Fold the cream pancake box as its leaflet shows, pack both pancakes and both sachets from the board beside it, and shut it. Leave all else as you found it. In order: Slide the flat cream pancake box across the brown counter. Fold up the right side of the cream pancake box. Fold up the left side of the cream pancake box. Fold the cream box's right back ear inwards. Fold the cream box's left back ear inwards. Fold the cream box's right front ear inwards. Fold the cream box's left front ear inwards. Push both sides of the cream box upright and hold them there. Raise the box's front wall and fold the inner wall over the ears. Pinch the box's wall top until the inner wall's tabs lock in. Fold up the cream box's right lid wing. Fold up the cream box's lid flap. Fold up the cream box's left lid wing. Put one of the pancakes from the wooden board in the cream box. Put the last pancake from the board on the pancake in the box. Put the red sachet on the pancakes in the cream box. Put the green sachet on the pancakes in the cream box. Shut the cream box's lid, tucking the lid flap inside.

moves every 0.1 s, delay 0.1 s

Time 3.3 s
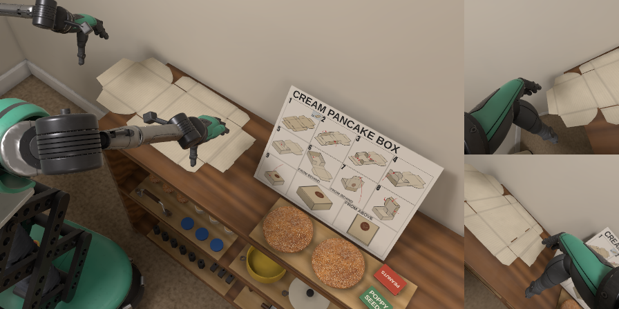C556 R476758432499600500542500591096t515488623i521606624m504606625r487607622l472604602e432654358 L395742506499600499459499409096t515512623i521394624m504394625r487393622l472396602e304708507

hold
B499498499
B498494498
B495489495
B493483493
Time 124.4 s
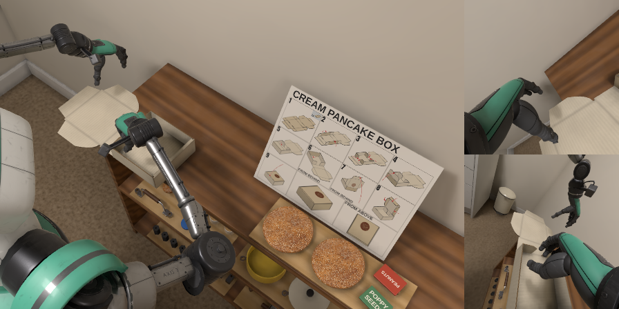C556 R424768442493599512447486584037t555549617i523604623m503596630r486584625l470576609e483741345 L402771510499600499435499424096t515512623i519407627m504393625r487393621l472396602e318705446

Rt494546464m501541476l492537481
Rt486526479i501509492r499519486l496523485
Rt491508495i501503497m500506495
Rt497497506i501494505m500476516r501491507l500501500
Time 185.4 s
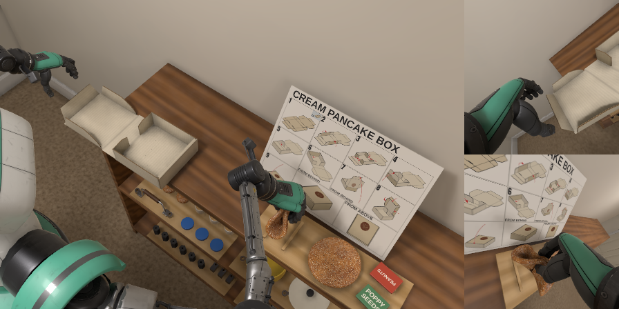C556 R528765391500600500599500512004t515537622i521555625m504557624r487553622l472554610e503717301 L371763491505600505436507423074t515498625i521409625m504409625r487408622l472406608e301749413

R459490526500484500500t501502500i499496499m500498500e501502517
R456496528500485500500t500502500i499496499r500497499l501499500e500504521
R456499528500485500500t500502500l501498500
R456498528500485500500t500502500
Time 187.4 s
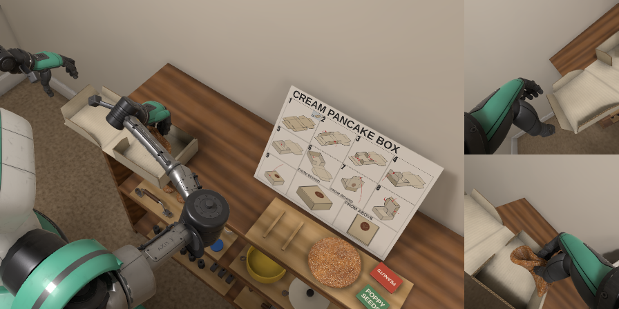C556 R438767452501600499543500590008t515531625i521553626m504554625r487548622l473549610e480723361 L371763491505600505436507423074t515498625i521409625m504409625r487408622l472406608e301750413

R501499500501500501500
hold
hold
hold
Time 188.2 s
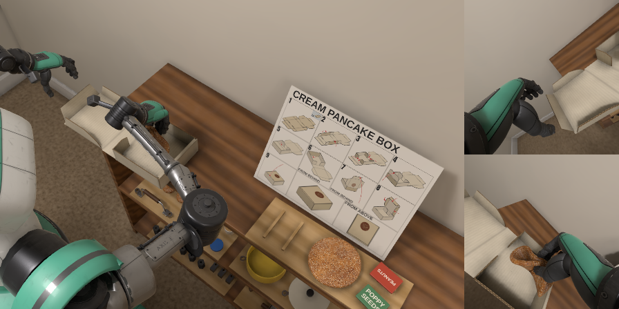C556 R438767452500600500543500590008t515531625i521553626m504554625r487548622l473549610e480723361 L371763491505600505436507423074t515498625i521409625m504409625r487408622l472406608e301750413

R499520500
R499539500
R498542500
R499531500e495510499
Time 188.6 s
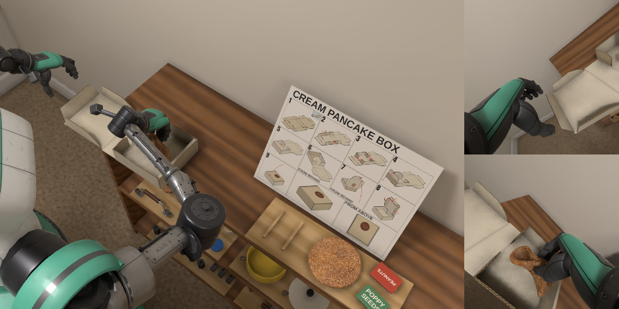C556 R438777452500600500543500590008t515531625i521553626m504554625r487548622l473549610e479727360 L371763491505600505436507423074t515498625i521409625m504409625r487408622l472406608e301750413

R499516500
R500504500
R500500499
hold
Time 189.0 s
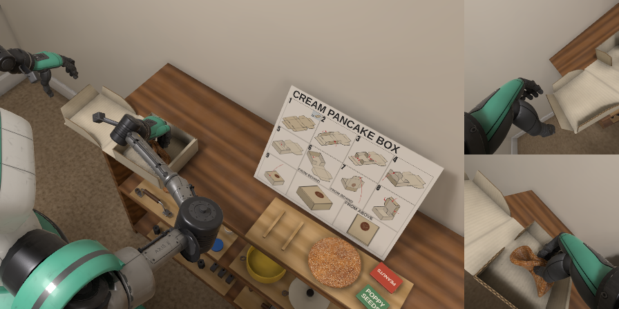C556 R438783452500600500543500590008t515531625i521553626m504554625r487548622l473549610e478730360 L371763491505600505436507423074t515498625i521409625m504409625r487408622l472406608e301749413

hold
hold
Rt500497501i500505501m500506502r499507502l496506501
R500498500t499470501i501534502m499536502r496538503l490534501
R500497500t500442489i501562491m500565490r496568491l492562486
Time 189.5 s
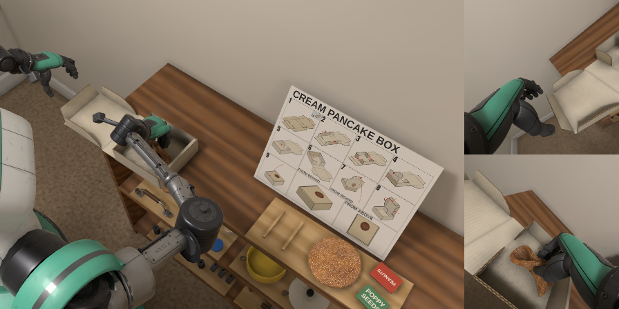C556 R438783452500600500543500590010t515530625i521554626m504556626r487549623l472551610e478730360 L371763491505600505436507423074t515498625i521409625m504409625r487408622l472406608e301749413

Rt499443482i499562482m501564480r499566483l501561476
R500498500t498464482i498538483r504540483
R500498500t501485489i499517488r505515491
R500498500i500508494m500506496r503506495l502507492
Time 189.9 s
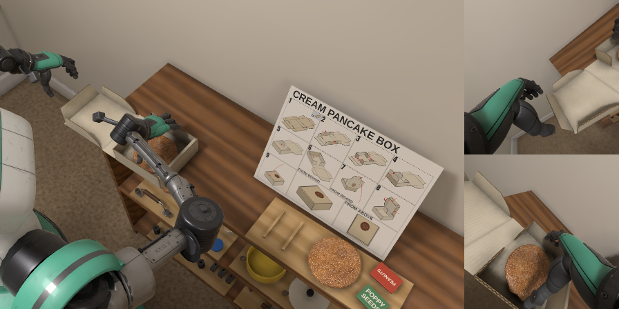C556 R438783452500600500543500590096t513472613i521624612m504625611r486622611l468620589e478730360 L371763491505600505436507423074t515498625i521409625m504409625r487408622l472406608e301749413

R500497499t503491492m499507497r502508494
Rm500503498r500507495
R500497500t500499498m500501500r500504497
R500494500m500499500
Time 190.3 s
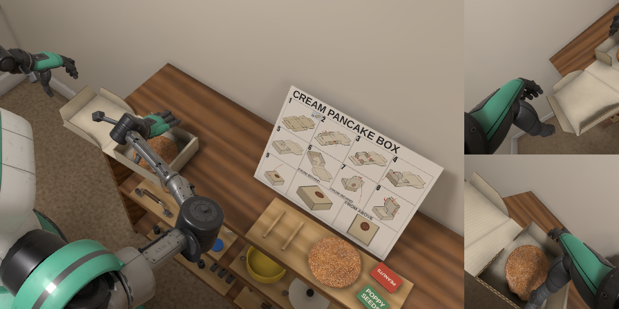C556 R438782452500600500543500590096t515463606i521630607m504632607r488631605l469625583e478729360 L371763491505600505436507423074t515498625i521409625m504409625r487408622l472406608e301749413

R500490500t500500501m500499501
R500484500500501500500
R501477499500502500500
R505468496500503500500
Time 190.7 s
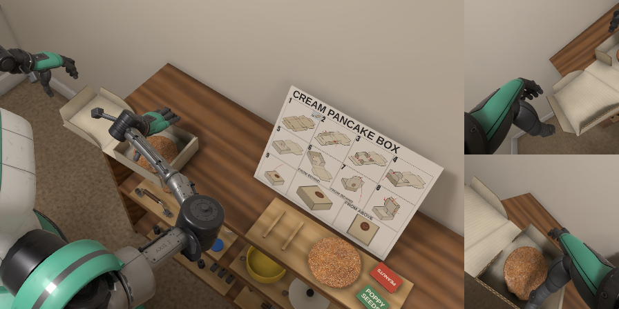C556 R438776452500600500544500590096t515464606i521630607m504631608r488631604l469625583e479727360 L371763491505600505436507423074t515498625i521409625m504409625r487408622l472406608e301749413

R511463491500505500500e511484497
R523472479499508500500e519487487
R536485469499511500500e525494476
R542494465499513500500e526499469
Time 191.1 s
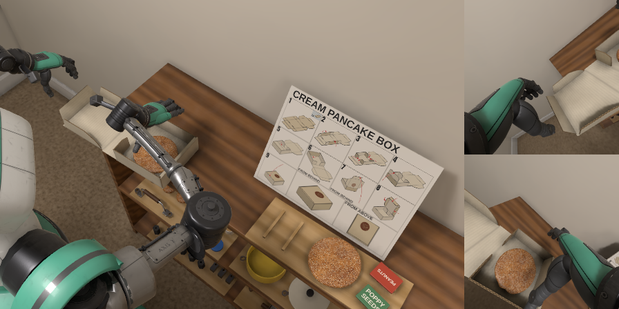C556 R445764446500600500553500585096t515463607i521630607m504631608r488631604l469625583e486723354 L371763491505600505436507423074t515498625i521409625m504409625r487408622l472406608e301750413

R543497464500513500500e525500466
R543499465500512500500e523500464
R544502465499512500500e520499463
R545503467499511500500e518498462
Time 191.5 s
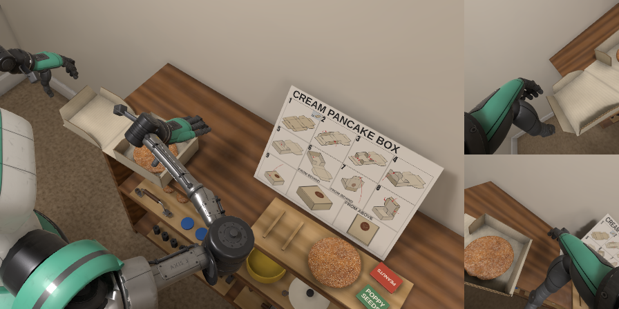C556 R461763432500600501566499575096t515463607i521630607m504631608r488631604l469625583e494723343 L371763491505600505436507423074t515498625i521409625m504409625r487408622l472406608e301750413

R546504469499511500500e515497462
R546505470499510500500e513497462
R546504470499510500500e510496462
R546505470499510500500e508496463
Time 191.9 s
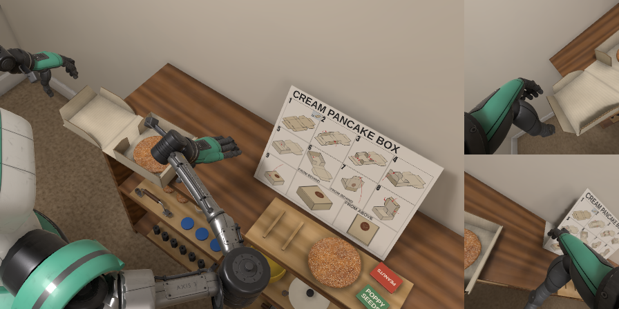C556 R483764417500600501578500562096t515463607i521630607m504631608r488631604l469625583e502721321 L371763491505600505436507423074t515498625i521409625m504409625r487408622l472406608e301750413

R547505470500511499500e506494464
R546506470500511499500e504493465
R546504471500510500500
R546504471500510500500
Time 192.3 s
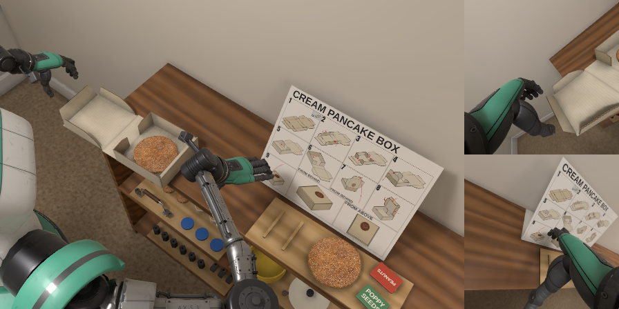C556 R502767404500600500587500549096t515463607i521630607m504631608r488631604l469625583e503718306 L371763491505600505436507423074t515498625i521409625m504409625r487408622l472406608e301749413

R546505470500510500500
R547505470499510500500
R546505470499510500500
R546505471500511499500
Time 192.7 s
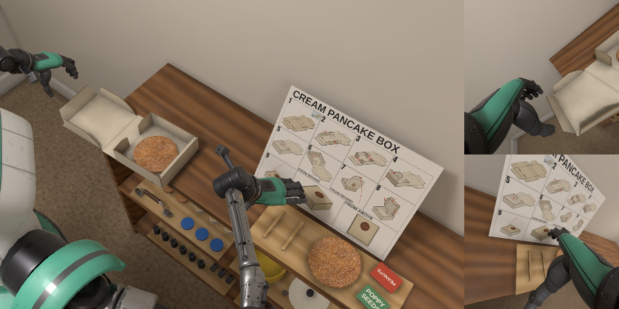C556 R522769391499600500593501536096t515463607i521630607m504631608r488631604l469625583e502716294 L371763491505600505436507423074t515498625i521409625m504409625r487408622l472406608e301750413

R546505471500511499500
R546504470500510500500
R546504470500510500500e498492487
R546505470500510499500e498494490
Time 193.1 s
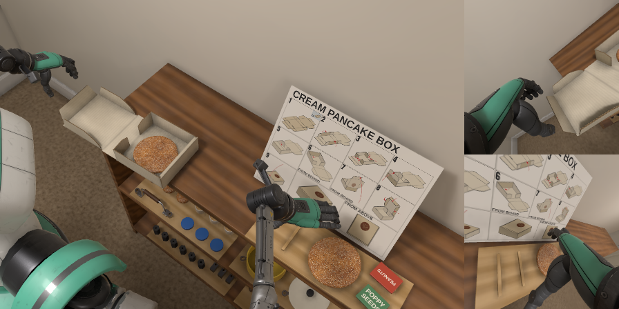C556 R542771378499600500598501521096t515463607i521630607m504631608r488631604l469625583e501713288 L371763491505600505436507423074t515498625i521409625m504409625r487408622l472406608e301750413

R545504472500510499500e499496495
R540504474500509499500
R533503478500508499500
R519502487
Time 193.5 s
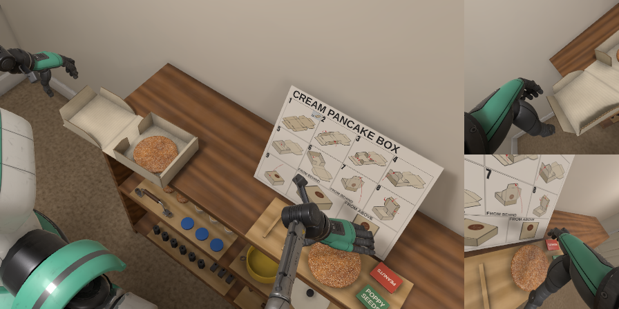C556 R560773366500600500600500507096t515463607i521630607m504631608r488631604l469625583e501712286 L371763491505600505436507423074t515498625i521409625m504409625r487408622l472406608e301750413

R506500496500502500500
hold
hold
R494521503
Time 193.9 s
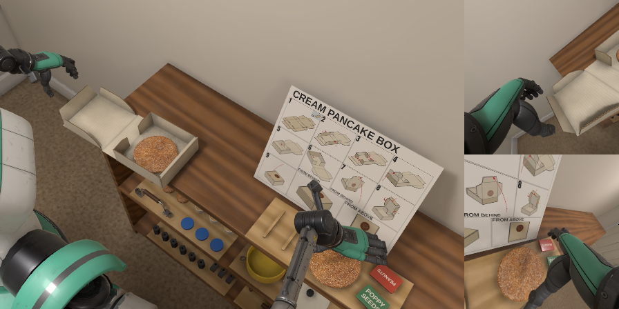C556 R564774364500600500600500504096t515463607i521630607m504631608r488631604l469625583e501712286 L371763491505600505436507423074t515498625i521409625m504409625r487408622l472406608e301750413

R490542506
R492545505
R496536503
R498528500
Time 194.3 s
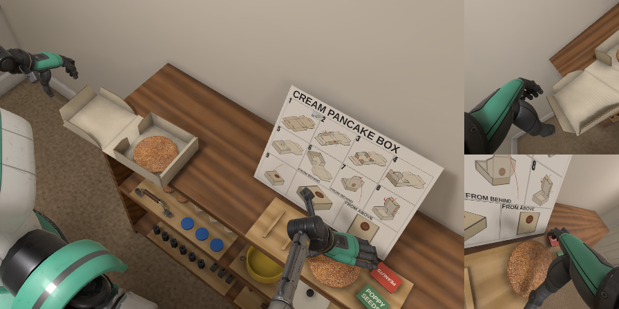C556 R561789366500600500600500504096t515463607i521630607m504631608r488631604l469625583e501718290 L371763491505600505436507423074t515498625i521409625m504409625r487408622l472406608e301750413

R499520499
R499510500
hold
R500500500
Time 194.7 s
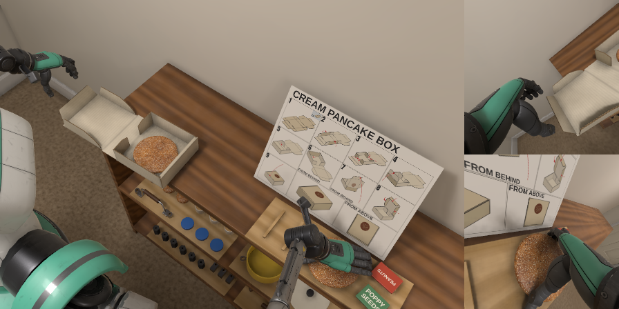C556 R560796366500600500600500504096t515463606i521630607m504631608r488631604l469625583e501720291 L371763491505600505436507423074t515498625i521409625m504409625r487408622l472406608e301750413

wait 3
R500498500t500505505i500492506m500494505r500494505l502495506
R500496500t500511509i500487510m500488509r500488510l503490511
R500496500t500512509i500488509m500487510r500488510l502490511
R499497500t500509506i500494504m500494504r500495504l501495504
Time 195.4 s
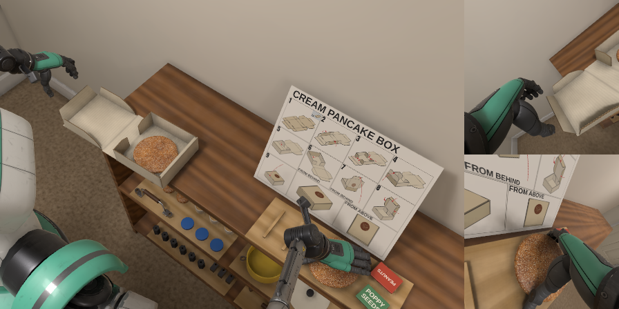C556 R560795366500600500600500504096t515470613i521621615m504625614r488623611l471618591e501719291 L371763491505600505436507423074t515498625i521409625m504409625r487408622l472406608e301750413

R499499500i500497502m500493504r500496503l500498502
R500499500t500500499i500497502m500497501r500494504l500496503
Rt500504501i500493503m500495501l500495504
R500499500t500510504i500489504m500493502r500494504l500495504
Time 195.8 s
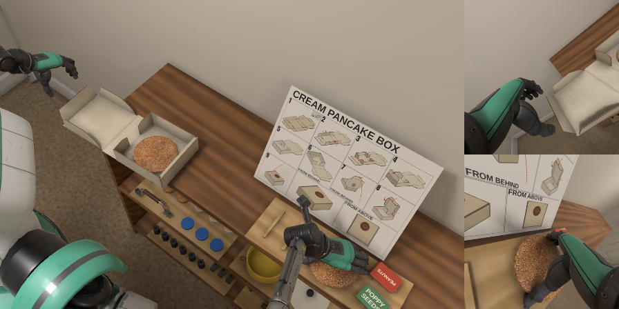C556 R560794366500600500600500504096t515475616i521616618m504620617r488616617l472612596e501719290 L371763491505600505436507423074t515498625i521409625m504409625r487408622l472406608e301750413

Rt500511505i500490504m500493503r500495503l500496503
Rt500509504i500492504m500495503
Rt500507502i500494503m500496502r500497502l500497502
Rt500504501m500496502r500496502l500497502
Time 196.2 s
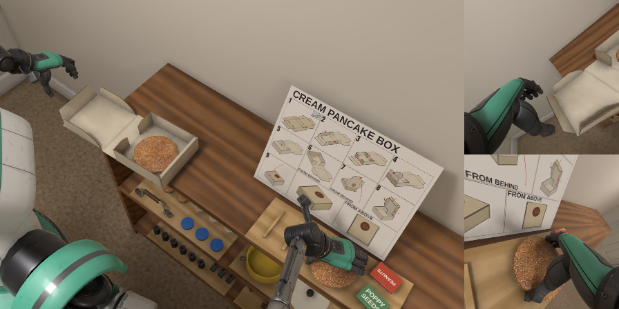C556 R560793366500600500600500504096t515484620i521609621m504614620r488611620l472608600e501719290 L371763491505600505436507423074t515498625i521409625m504409625r487408622l472406608e301750413

Ri500495502m500496502l500497502
R499500499t500508502i500492503m500494503r500496501l500497502
R499498499t500508503
R499497500t500508502i500492503m500494502r499497500l500498501
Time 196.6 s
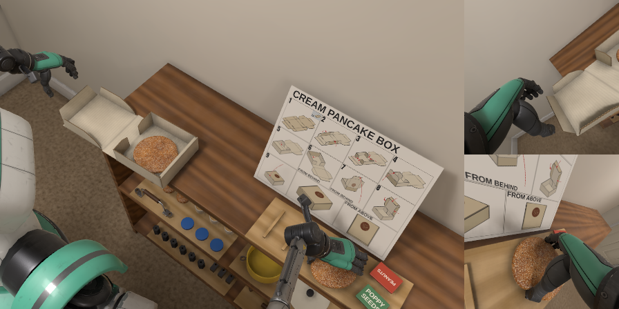C556 R560792366500600500600500504096t515490621i521606623m504610622r488607622l472604602e501718290 L371763491505600505436507423074t515498625i521409625m504409625r487408622l472406608e301750413

R499496501t500507501i500492503m500495502r499496500l500498501
R499494500t500509502i500490503m500493503r500494500l500496502
R499493500
R500493500t500514504i500486502m500486501r500493500l500495503
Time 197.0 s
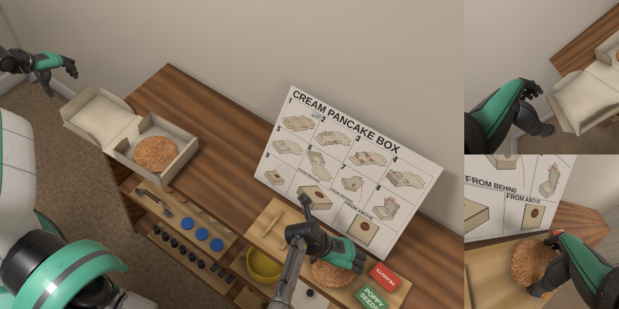C556 R560791366500600500600500504090t515496623i520600626m504603625r487601622l472600604e501718289 L371763491505600505436507423074t515498625i521409625m504409625r487408622l472406608e301750413

R500494500t500508503i501488500m500490500r500489500l501492504
Rt500503502i501493499m500494499r500490500l501492504
Rt500498500i500499499r500493500
Rt500497499r500496500l500497501
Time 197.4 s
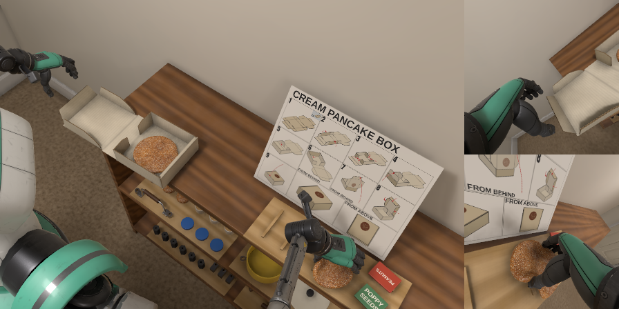C556 R560789366500600500600500504073t515502626i521588626m504592625r488591622l473591609e501717289 L371763491505600505436507423074t515498625i521409625m504409625r487408622l472406608e301750413

Rt500497499i500501500
Rt500498499r500498500
Rr500498500l499501500
Rt500499500
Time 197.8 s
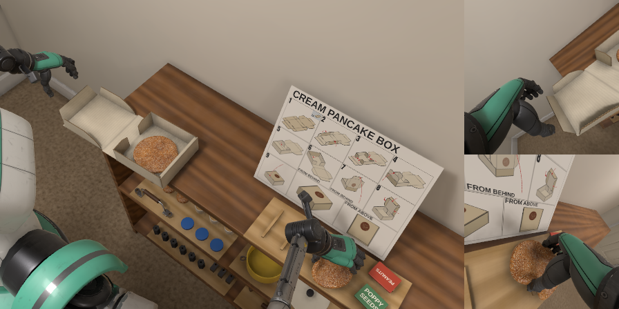C556 R560789366500600500600500504079t515497625i521590626m504592625r488588621l473588610e501717289 L371763491505600505436507423074t515498625i521409625m504409625r487408622l472406608e301750413

R500499500t500504501i500497500m500499500r500498500
R500497500t500511501i500494500m500497500
R500496500t501518501i500491500m500496500
R500495500t501515501i500492500m500496500r500498500l500499500
R500495500t501512500i500493500m500495500r500496500l500496500
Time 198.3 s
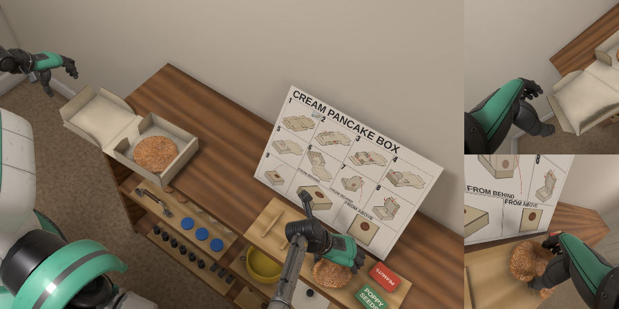C556 R560788366500600500600500504063t515508626i521583626m504589625r488587621l472589609e501717289 L371763491505600505436507423074t515498625i521409625m504409625r487408622l472406608e301750413

R500496500t500510499i500493499m500494500r500494500l500495500
R500497500t500508498i500494499m500494500r500494500l500495500
R500497500t500510497i500491498m500491499r500492500l500493500
R500497500t501510497i500489499m500489499r500488500l500489500
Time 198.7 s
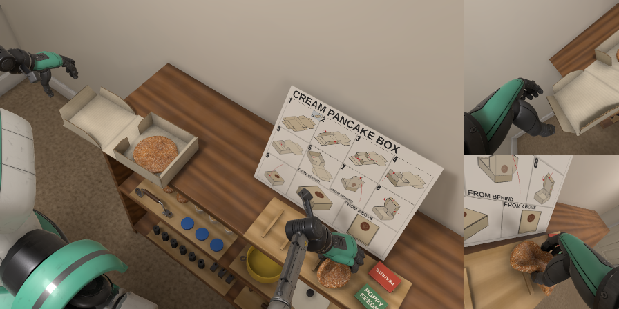C556 R560786366500600500600500504045t515519625i521576625m504582625r488581621l472582610e501716288 L371763491505600505436507423074t515498625i521409625m504409625r487408622l472406608e301750413

R500497500t500504499i500492500r500489500l500489500
R500497500t500499500m500494500r500491500l500492500
Rr500493500l500494500
R500499500t500498501i500498500m500497501l500496500
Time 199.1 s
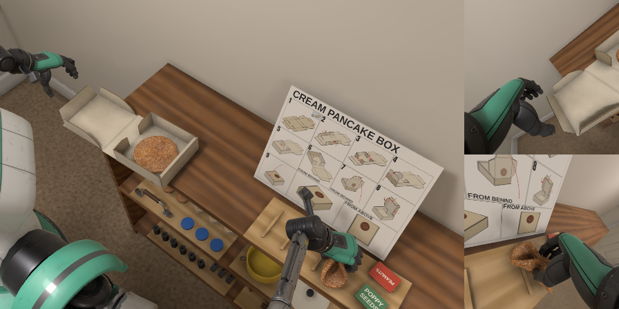C556 R560785366500600500600500504031t515524623i521567625m504571624r488568622l472570610e501716288 L371763491505600505436507423074t515498625i521409625m504409625r487408622l472406608e301750413

Rt500499501r500496500l500497500
Rl500497499
Rm500498500r500497500l500497499
Ri500498500
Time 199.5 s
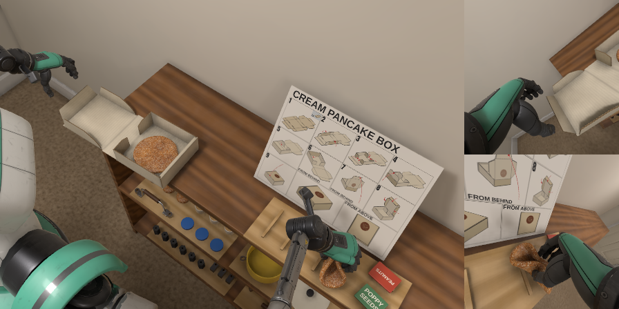C556 R560784366500600500600500504031t515521624i521566625m504569625r488563622l472564609e501716288 L371763491505600505436507423074t515498625i521409625m504409625r487408622l472406608e301750413

Rt500505499i500496500m500497500r500498500l500499500
R499499500t501512498i500493499m500496499r500498500l500499500
Rt501517496i500491498m500495499l500498500
R500498500t501515497i500492498m500495499r500497500l500497500
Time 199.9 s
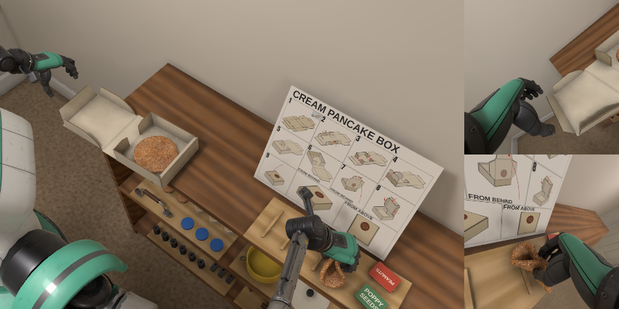C556 R560784366500600500600500504020t515528623i521561624m505565625r488561622l472563609e501716288 L371763491505600505436507423074t515498625i521409625m504409625r487408622l472406608e301750413

Rt501511497i500493498m500495499r500497500l500497500
R500498500t501508498i500493499r500496500l500497500
R500495500t501508498m500496500l500497500
R500490500500499500500t501508498i499493499m500496500r500497500l500497500
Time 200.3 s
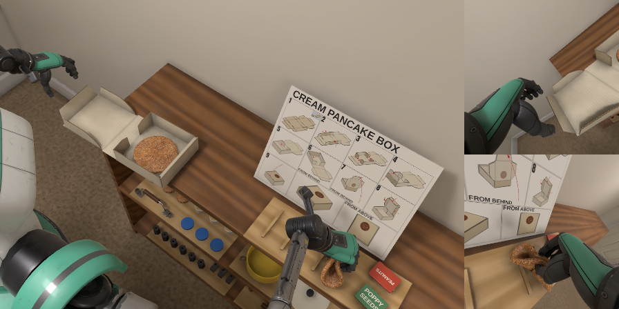C556 R560784366500600500600500504008t516536622i521557624m505561624r488558622l472559609e501716288 L371763491505600505436507423074t515498625i521409625m504409625r487408622l472406608e301750413

R500484499500498500500t501509498i499492498m500495500r500496500l500497500
R500476499500498500500t501509497l500497500
R497466502500497500500t501510497i500491497m500495498r500496500l500497500
R493458505500495500500t501508498i500493498m500496499l500497500
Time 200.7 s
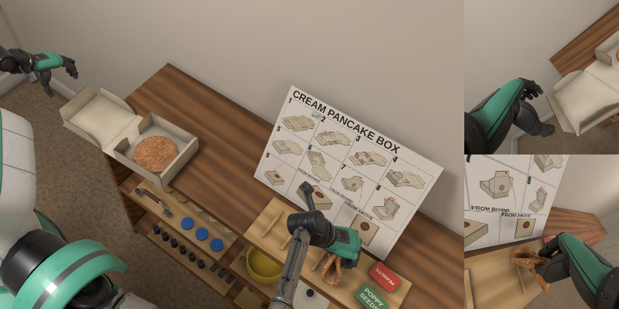C556 R560773366500600500600500507004t516537622i521555625m504557625r488554622l472555609e501713286 L371763491505600505436507423074t515498625i521409625m504409625r487408622l472406608e301750413

R483460511500493500500t500505499i500495498m500497499r500497499
R469473520500490500500t500503500i499496499m500498500l501498500e501492500
R460486527500489500500t500502500r500497499e502496505
R457494530500489501500t500502500i500497500
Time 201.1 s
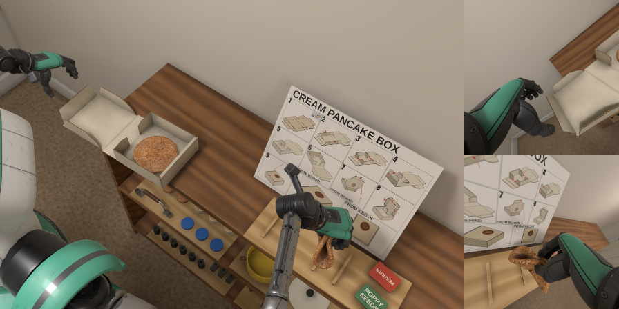C556 R548761374501600500598499520006t515534624i521554625m504556625r487551622l473552609e501710285 L371763491505600505436507423074t515498625i521409625m504409625r487408622l472406608e301750413

R456499530500489501500t500502500l500499500
R456500530500490500500t500502500r500498500l500499500
R456499530500490500500l500498500
R455499530500490501500m500498500r500498500
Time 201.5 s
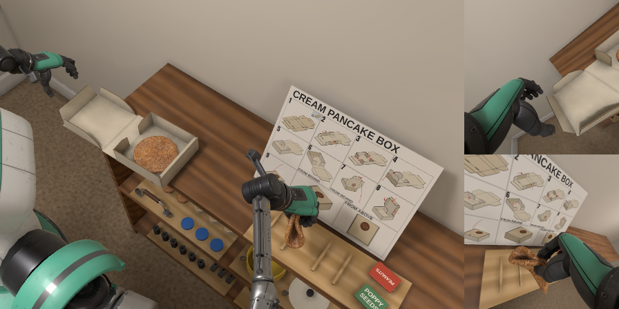C556 R529761387501600500594499535008t515532625i521554626m504556625r487549622l473551609e502713292 L371763491505600505436507423074t515498625i521409625m504409625r487408622l472406608e301749413

R455499530500489501500e504505523
R456499530500489500500e503505526
R456499530500490500500l500499500e502506528
R455499530500490501500e501507530
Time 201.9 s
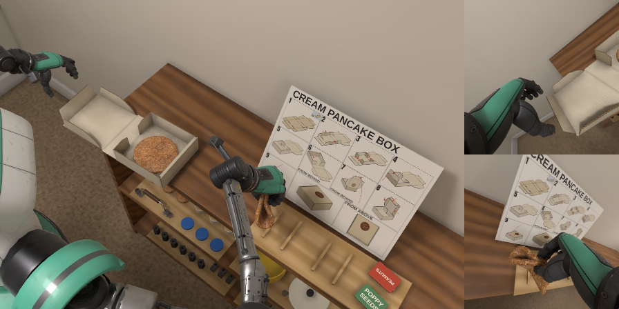C556 R510761400500600500587500550008t515532625i521554626m504555626r487549622l473550609e504715303 L371762491505600505436507423074t515498625i521409625m504409625r487408622l472406608e301749413

R455499529500489501500t500503499e499507533
R456499529500489500500e498507533
R456498530501490500500r500499500e496506535
R455499530501490500500e493507537
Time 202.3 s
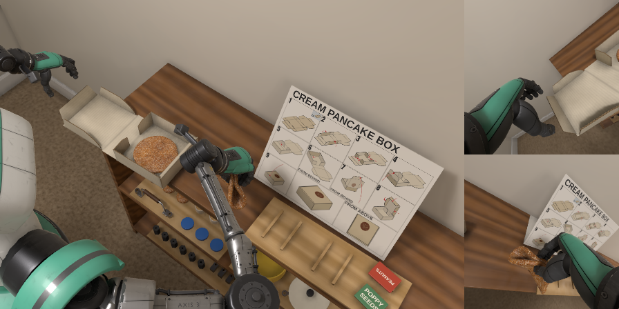C556 R491760413500600500578500563008t515532625i521553626m504555626r487549622l473549609e503719317 L371763491505600505436507423074t515498625i521409625m504409625r487408622l472406608e301750413

R455499529500490500500e491505537
R456499529500489500500e489504537
R456499530500489501500e487504537
R455500530500490501500e485503537
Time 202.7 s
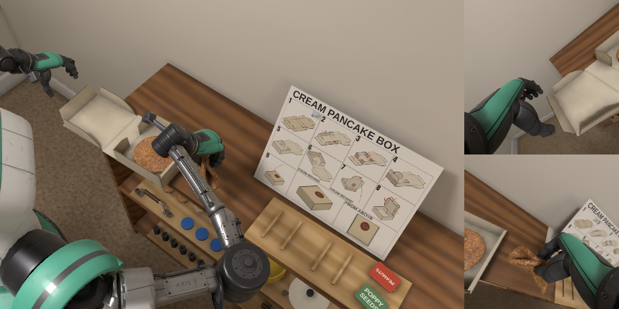C556 R475760425500600500569500573008t515532625i521553626m504555626r487548622l473549609e500720330 L371763491505600505436507423074t515498625i521409625m504409625r487408622l472406608e301749413

R456501530501490500500e482503537
R456503530501490500500e480503535
R457506530501489500500e478503534
R458508530501489500500e476503532
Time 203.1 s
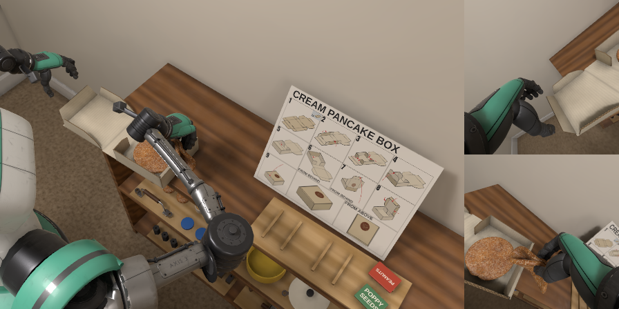C556 R453762440500600500555500584008t515532625i521553626m504555626r487548622l473549609e490722349 L371763491505600505436507423074t515498625i521409625m504409625r487408622l472406608e301750413

R460510530500490500500
R463510528500491500500
R473508520501494500500
R488503509
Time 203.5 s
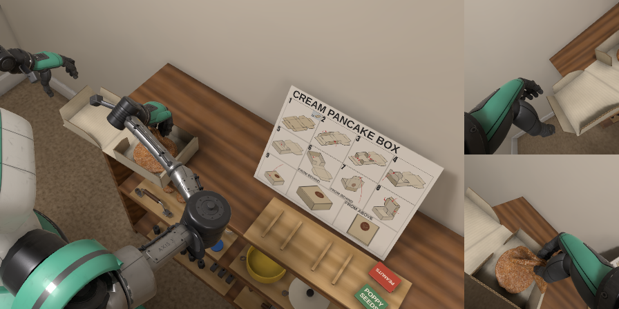C556 R438766451500600499544500590008t515532625i521553626m504555626r487548622l473549609e480723361 L371763491505600505436507423074t515498625i521409625m504409625r487408622l472406608e301750413

hold
R501499499
hold
hold
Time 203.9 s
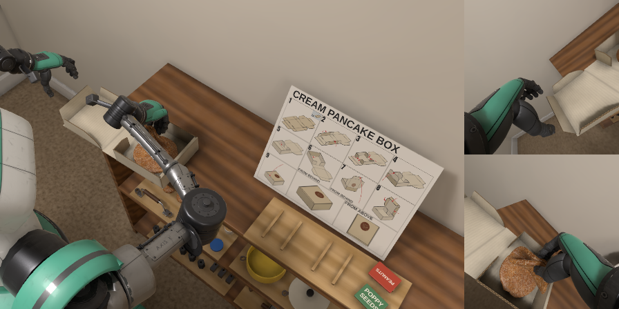C556 R438766452500600500544500590008t515532625i521553626m504555626r487548622l473549609e479724361 L371763491505600505436507423074t515498625i521409625m504409625r487408622l472406608e301750413

hold
hold
R500517501500498500500
R500534501e498512497
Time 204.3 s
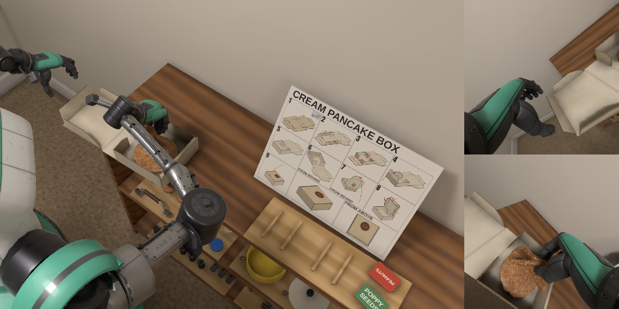C556 R438769452500600500543500590008t515532625i521553626m504555626r487548622l473549609e479725361 L371763491505600505436507423074t515498625i521409625m504409625r487408622l472406608e301750413

R500536501500498500500e498512497
R501527501500498500500
R500515500
hold
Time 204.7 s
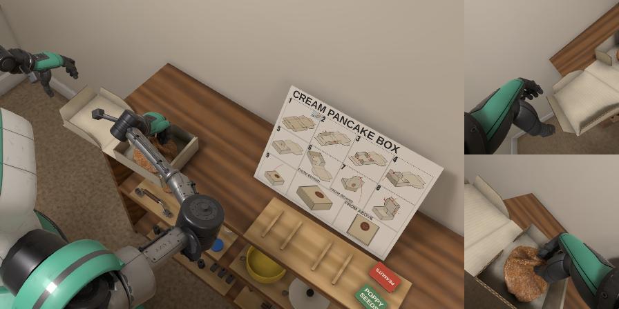C556 R438781453500600500541500591008t515532625i521553626m504555626r487548622l473549609e478729360 L371763491505600505436507423074t515498625i521409625m504409625r487408622l472406608e301750413

hold
hold
hold
hold
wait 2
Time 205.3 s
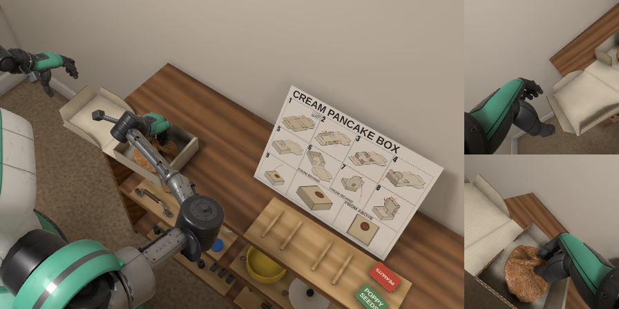C556 R438781453500600500541500591008t515532625i521553626m504555626r487548622l473549609e478729360 L371763491505600505436507423074t515498625i521409625m504409625r487408622l472406608e301750413

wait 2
R501499500t500502500i500499500m500501500r500501500l499502501
R500498500t500492501i500511502m499512501r500509501l496514503
R500498500t500480500i500526501m500523501r498532501l497527503
R500498500t500475500i499528500m500525500r498539500l501530500
R500498500t500479498r501526498l504522498
